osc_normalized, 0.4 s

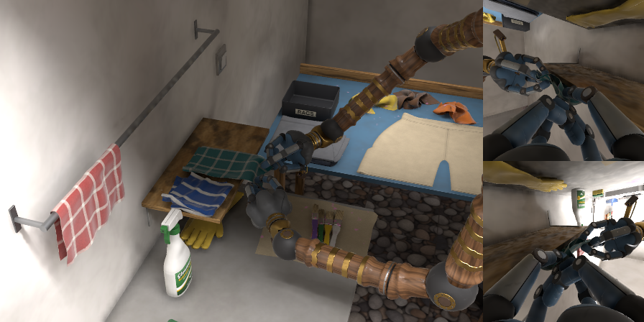R 699 -223 1099, 57 82 -5, -49 39 78, 0, tips 0 -2 173, -26 0 110, 0 16 180, 17 0 141. L 694 -122 1106, 56 -83 -5, 49 38 -78, 0, tips 0 10 178, -27 0 110, 0 -9 177, 14 0 140. Base. Camera 279 1205 2206, 27 -76 -59, -95 -32 -1

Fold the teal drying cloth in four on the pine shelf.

[-0.041, 0.005, 0.149, 0.131, 0.336, -0.057, 1.00, 0.000, 0.000, 0.000, 0.000, 0.000, 0.000, 0.000, 0.000, 0.000, 0.000, 0.000, 0.000, -0.038, -0.002, 0.155, -0.123, 0.333, 0.051, 1.00, 0.000, 0.000, 0.000, 0.000, 0.000, 0.000, 0.000, 0.000, 0.000, 0.000, 0.000, 0.000, 0.000, 0.000, 0.000]
